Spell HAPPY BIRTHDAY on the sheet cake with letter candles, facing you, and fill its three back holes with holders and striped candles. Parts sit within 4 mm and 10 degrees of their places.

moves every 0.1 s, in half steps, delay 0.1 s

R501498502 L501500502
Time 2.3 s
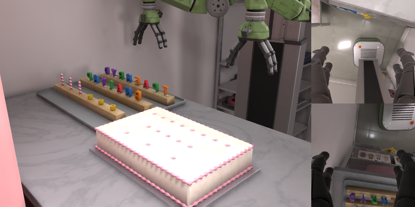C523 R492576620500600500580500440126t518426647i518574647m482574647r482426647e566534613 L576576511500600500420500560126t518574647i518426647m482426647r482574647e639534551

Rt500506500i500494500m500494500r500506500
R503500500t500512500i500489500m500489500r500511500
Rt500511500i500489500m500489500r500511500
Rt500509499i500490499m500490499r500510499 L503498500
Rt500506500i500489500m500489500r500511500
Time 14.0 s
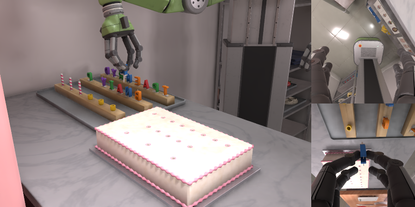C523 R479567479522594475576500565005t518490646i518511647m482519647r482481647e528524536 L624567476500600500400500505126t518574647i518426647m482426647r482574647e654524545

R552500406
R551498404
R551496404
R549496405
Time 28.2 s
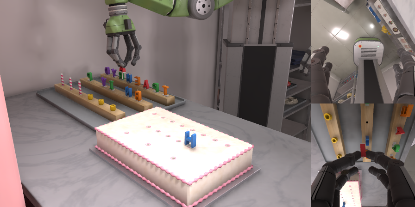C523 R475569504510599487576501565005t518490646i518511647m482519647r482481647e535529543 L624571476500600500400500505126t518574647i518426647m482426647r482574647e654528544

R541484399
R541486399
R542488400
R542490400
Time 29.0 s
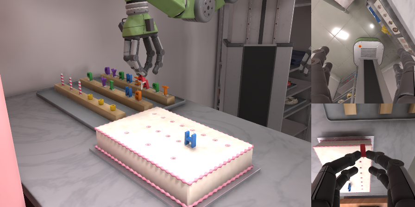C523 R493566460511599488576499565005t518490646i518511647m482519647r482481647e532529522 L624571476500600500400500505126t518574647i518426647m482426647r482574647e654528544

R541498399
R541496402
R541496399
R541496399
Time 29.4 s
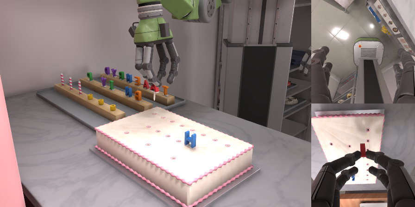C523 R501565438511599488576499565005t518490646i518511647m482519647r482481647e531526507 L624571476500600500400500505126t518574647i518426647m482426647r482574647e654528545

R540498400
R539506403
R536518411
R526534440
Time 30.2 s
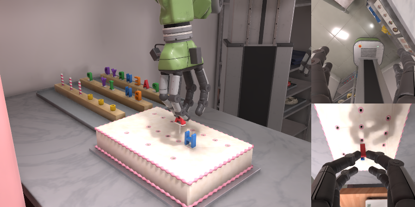C523 R513574410511599487576500565005t518490646i518512647m482519647r482481647e533518490 L624571476500600500400500505126t518574647i518426647m482426647r482574647e654528545

hold
hold
hold
hold
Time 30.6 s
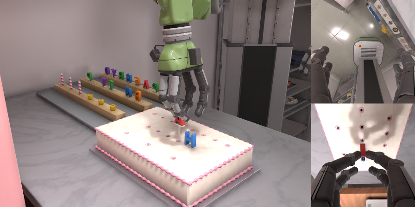C523 R513574410511598487576500565005t518490646i518512647m482519647r482481647e533519491 L624571476500600500400500505126t518574647i518426647m482426647r482574647e654528545

R498498501
hold
hold
hold
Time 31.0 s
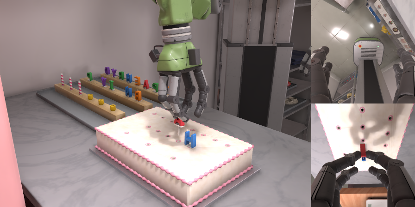C523 R513574410511598487576500565005t518490646i518512647m482519647r482481647e533519490 L624571476500600500400500505126t518574647i518426647m482426647r482574647e654528545

R503502503502500499500
R500506503505500496500
R498508504505502493500
R500508503
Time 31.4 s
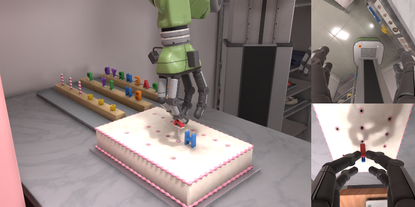C523 R512575410514598489576497565005t518490646i518512647m482519647r482481647e532517489 L624571476500600500400500505126t518574647i518426647m482426647r482574647e654528545

R503510503
R501508502500500500500
R503508503
R503508503
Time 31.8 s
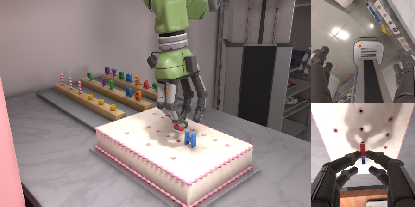C523 R512578410515598490576495565005t518490646i518512647m482519647r482481647e531517489 L624571476500600500400500505126t518574647i518426647m482426647r482574647e654528545

R503510503
R501510502
R501510502
R503508503
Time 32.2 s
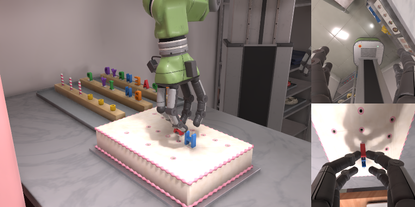C523 R512581410515598490576495564005t518490646i518512647m482519647r482481647e531517489 L624571476500600500400500505126t518574647i518426647m482426647r482574647e654528545

R503508503
R503508503
R501508502
R501508502
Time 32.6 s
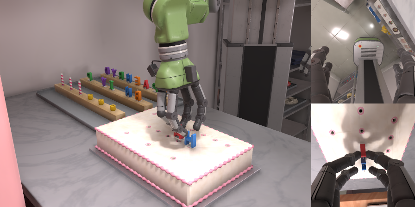C523 R512583410515598490576495565005t518490646i518512647m482519647r482481647e531517488 L624571476500600500400500505126t518574647i518426647m482426647r482574647e654528545

R501508504
R501504504
hold
hold
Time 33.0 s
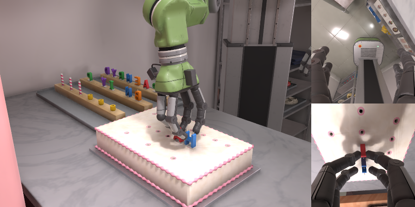C523 R512584410515598490576495564005t518490646i518512647m482519647r482481647e531518489 L624571476500600500400500505126t518574647i518426647m482426647r482574647e654528545

R503498503
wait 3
R503498503
hold
hold
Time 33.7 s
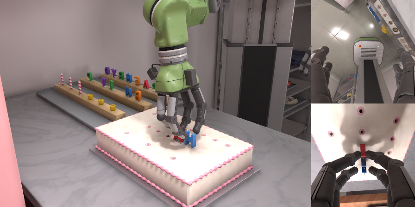C523 R512584410515598490576496564005t518490646i518512647m482519647r482481647e531518489 L624571476500600500400500505126t518574647i518426647m482426647r482574647e654528545

Rt500490500i500508500
Rt500488499i500507499
Rt500489498
R503496503t500494500i500506500
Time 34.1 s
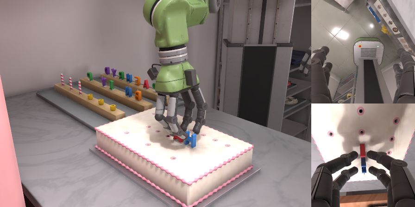C523 R512584410515598490576495564022t518480645i518517646m482519647r482481647e531518489 L624571476500600500400500505126t518574647i518426647m482426647r482574647e654528545

Rt500500502i500503501
Rt500502502i500501501
hold
hold
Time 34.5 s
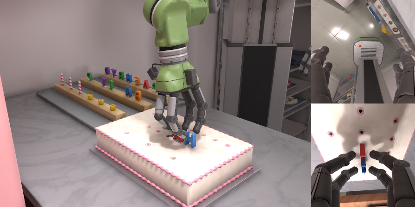C523 R512584410515598490576496564024t518480646i518520647m482519647r482481647e531518489 L624571476500600500400500505126t518574647i518426647m482426647r482574647e654528545

hold
R502470512
R499448527
R491458562
R483482596
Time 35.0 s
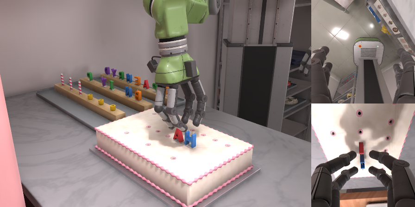C523 R512578413514598489576496565024t518480646i518520647m482519647r482481647e532522494 L624571476500600500400500505126t518574647i518426647m482426647r482574647e654528545

R477494614500500500500
R472498614
R471500612
R468502609503498500500
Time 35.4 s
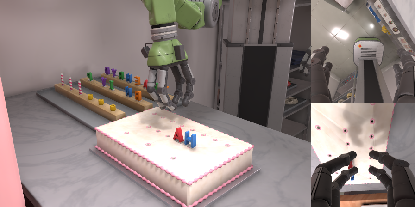C523 R506576436514598488576497564023t518480646i518520647m482519647r482481647e533533512 L624571476500600500400500505126t518574647i518426647m482426647r482574647e654528545

R466502610
R466502610501500502500
R471502612
R473504612
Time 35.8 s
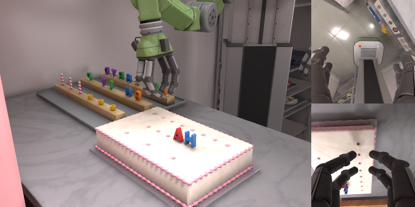C523 R499577459513598487576499565023t518480646i518520647m482519647r482481647e536538528 L624571476500600500400500505126t518574647i518426647m482426647r482574647e654528544

R476506613
R480508615
R489508615501498502500
R499510615
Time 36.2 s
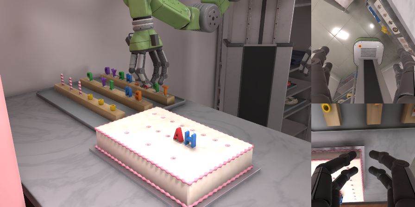C523 R493578483513598487576499565023t518480646i518520647m482519647r482481647e542539541 L624571476500600500400500505126t518574647i518426647m482426647r482574647e654528544

R509510615
R517512615
R527514612501500502500
R535516603
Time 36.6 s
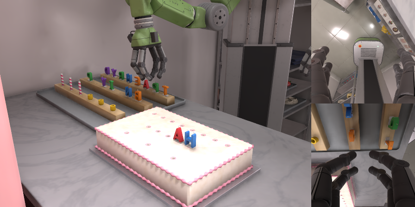C523 R495580506512598487576500565023t518480646i518520647m482519647r482481647e554539553 L624571476500600500400500505126t518574647i518426647m482426647r482574647e654528544

R532526577
R523536551
R513528525
hold
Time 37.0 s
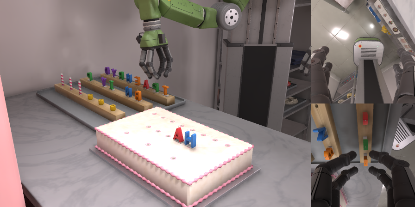C523 R501586521511598487576500565023t518480646i518520647m482519647r482481647e563541557 L625571476500600500400500505126t518574647i518426647m482426647r482574647e654528544

R500502500500500500500
hold
hold
R501516504
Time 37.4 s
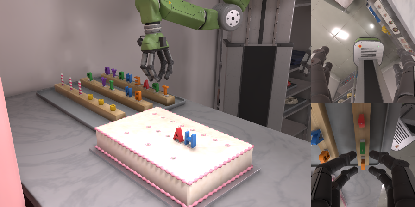C523 R500587521511598487576500565023t518480646i518520647m482519647r482481647e563541557 L624571476500600500400500505126t518574647i518426647m482426647r482574647e654528544

R501534504
R501540502
R500536500
R500522500
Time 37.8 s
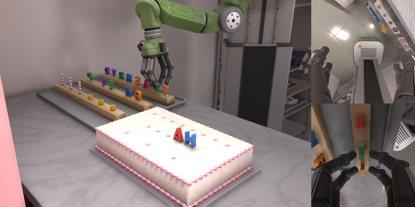C523 R500593521511598487576500565023t518480646i518520647m482519647r482481647e564544557 L624571476500600500400500505126t518574647i518426647m482426647r482574647e654528544

R501506502
hold
hold
Rt500508500i500492500
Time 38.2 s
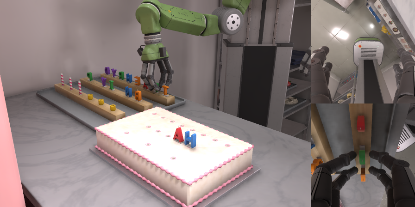C523 R500595521511598487576500565023t518480646i518520647m482519647r482481647e564544557 L624571476500600500400500505126t518574647i518426647m482426647r482574647e654528544

Rt500510500
Ri500492500
Ri500495500
Rt500503500i500495499
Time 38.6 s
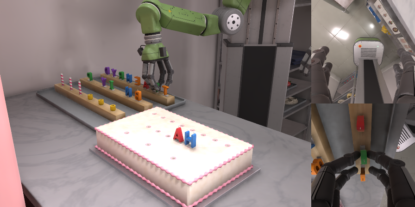C523 R500595521511598487576500565008t518489647i518513647m482519647r482481647e564544557 L624571476500600500400500505126t518574647i518426647m482426647r482574647e654528544

Rt500504500i500493498
Rt500505499i500491497
Rt500507499i500490497
Rt500508497i500489496
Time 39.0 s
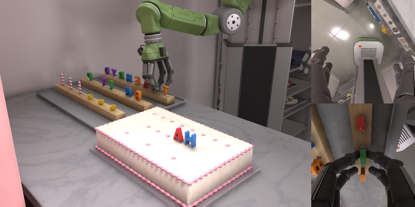C523 R500595521511598487576500565006t518489648i518511647m482519647r482481647e564544557 L624571476500600500400500505126t518574647i518426647m482426647r482574647e654528544

Rt500509496i500488495
hold
hold
hold
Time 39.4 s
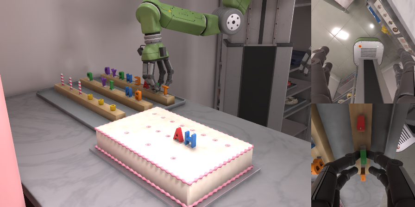C523 R500595521511598487576500565005t518490647i518511647m482519647r482481647e564544557 L624571476500600500400500505126t518574647i518426647m482426647r482574647e654528544

hold
hold
R500500500
hold
hold
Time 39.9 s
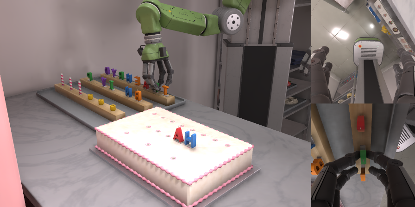C523 R500595521511598487576500565005t518490647i518511647m482519647r482481647e564544557 L624571476500600500400500505126t518574647i518426647m482426647r482574647e654528544

hold
R501490502
R501480502
R501468502
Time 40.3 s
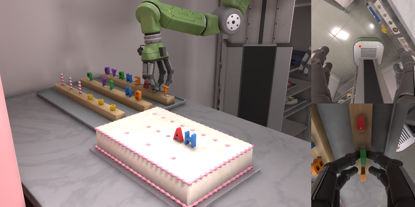C523 R500594521511598487576500565005t518490647i518511647m482519647r482481647e564544557 L624571476500600500400500505126t518574647i518426647m482426647r482574647e654528544

R498456501
R499432498
R495416491
R482426463
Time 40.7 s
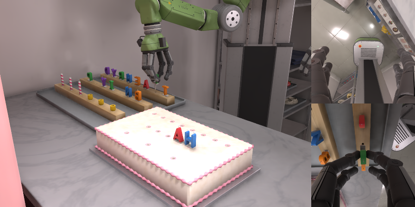C523 R500582520511599487576501565005t518490647i518511647m482519647r482481647e562538556 L624571476500600500400500505126t518574647i518426647m482426647r482574647e654528544

R470446429
R465464407
R470476398
R480480394
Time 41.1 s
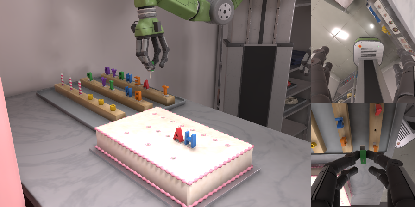C523 R494572505511599487576500565005t518490647i518511647m482519647r482481647e548534549 L624571476500600500400500505126t518574647i518426647m482426647r482574647e654528544

R491482391
R504486391
R512488392
R518492392
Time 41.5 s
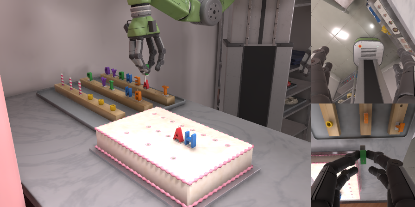C523 R493569481512599488576499565005t518490647i518511647m482519647r482481647e538534536 L624571476500600500400500505126t518574647i518426647m482426647r482574647e654528544

R520494393
R525496394
R529498393
R530498392
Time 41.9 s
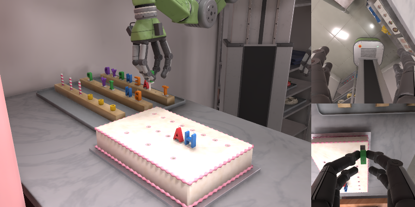C523 R498568458512599488576499565005t518490647i518511647m482519647r482481647e534533522 L624571476500600500400500505126t518574647i518426647m482426647r482574647e654528544

R529498393
R529498393
R527500395
R523506396
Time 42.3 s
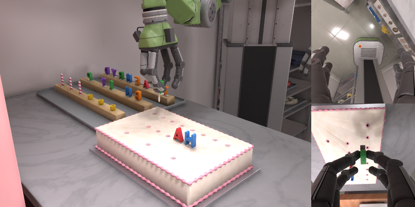C523 R504568435512599488576499565005t518490647i518511647m482519647r482481647e531529505 L624571476500600500400500505126t518574647i518426647m482426647r482574647e654528545

R518516405
R511534434
R505546468496500501500
R502532490
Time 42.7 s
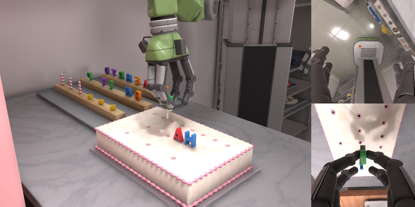C523 R507574418512599488576499565005t518490647i518511647m482519647r482481647e531524495 L624571476500600500400500505126t518574647i518426647m482426647r482574647e654528545

hold
R500500503
hold
hold
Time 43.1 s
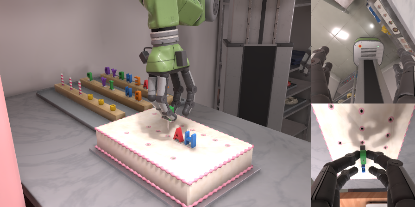C523 R507577417511598487576500565005t518490647i518511647m482519647r482481647e531525495 L624571476500600500400500505126t518574647i518426647m482426647r482574647e654528545

R501504502502500499500
R501508502503498497500
R500508503503498497500
R500510503502500499500
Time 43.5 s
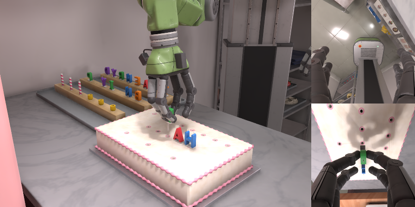C523 R507578417513599488575498566005t518490647i518511647m482519647r482481647e530524494 L624571476500600500400500505126t518574647i518426647m482426647r482574647e654528545

R500510503
R501510502
R501508502
R501508502
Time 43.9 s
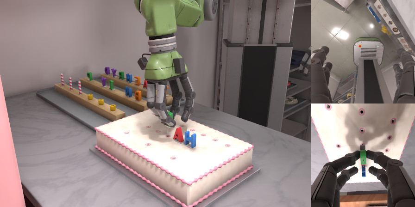C523 R506581417513599489575497566005t518490647i518511647m482519647r482481647e530524494 L624571476500600500400500505126t518574647i518426647m482426647r482574647e654528545

R503510503
R503510503
R503510503
R503510503
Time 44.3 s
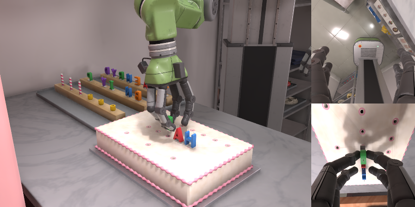C523 R506583417513599489575497566005t518490647i518511647m482519647r482481647e530524494 L624571476500600500400500505126t518574647i518426647m482426647r482574647e654528545

R503510503
R501508502
R501508502
R503508503
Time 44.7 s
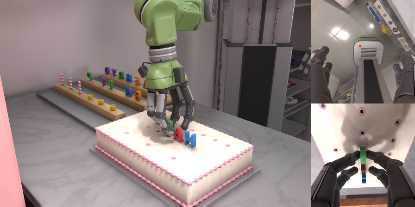C523 R506585417513599489575497566005t518490647i518511647m482519647r482481647e530525494 L624571476500600500400500505126t518574647i518426647m482426647r482574647e654528545

R503506503
hold
hold
Rt500487499i500508500
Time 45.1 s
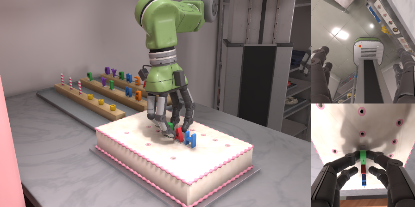C523 R507587417513599489575498566005t518490647i518511647m482519647r482481647e530525495 L624571476500600500400500505126t518574647i518426647m482426647r482574647e654528545

Rt500491497i500507499
R501498502t500492497
Rt500494500i500506500
Rt500498502i500503500
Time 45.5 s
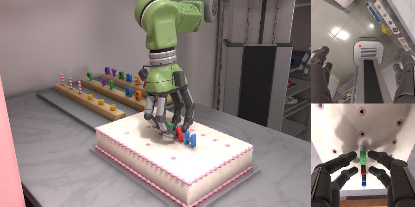C523 R507587417513599489575497566023t518479645i518518647m482519647r482481647e530525495 L624571476500600500400500505126t518574647i518426647m482426647r482574647e654528545

Rt500500502
Rt500502501
Rt500502500
hold
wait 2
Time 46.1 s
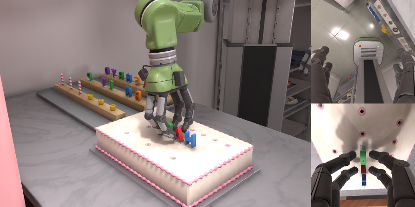C523 R507587417513599489575498566023t518480646i518520647m482519647r482481647e530525495 L624571476500600500400500505126t518574647i518426647m482426647r482574647e654528545

hold
R503496503
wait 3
R501468504
R497442513
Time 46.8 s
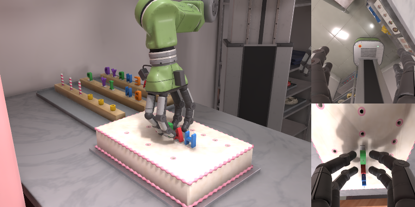C523 R507586417513599489575497566023t518480646i518520647m482519647r482481647e530525495 L624571476500600500400500505126t518574647i518426647m482426647r482574647e654528545

R480444545
R464466579
R456484598
R453494603
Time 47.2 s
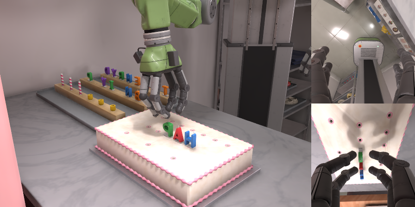C523 R501577428513598488575498566023t518480646i518520647m482519647r482481647e529530504 L624571476500600500400500505126t518574647i518426647m482426647r482574647e654528545

R451500605
R451500605
R452500602
R453498603
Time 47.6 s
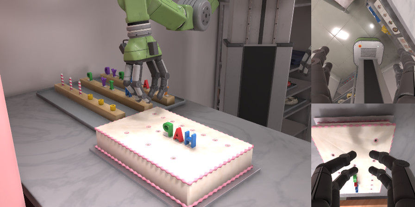C523 R490576449513598488575498566023t518480646i518520647m482519647r482481647e528535518 L624571476500600500400500505126t518574647i518426647m482426647r482574647e654528545

R451498605501500502500
R451500605
R451500605
R453500603
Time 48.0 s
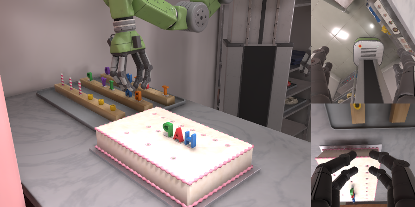C523 R480576470512598487576499566023t518480646i518520647m482519647r482481647e527537529 L624571476500600500400500505126t518574647i518426647m482426647r482574647e654528544

R451500605
R453502603
R453502603
R453502603
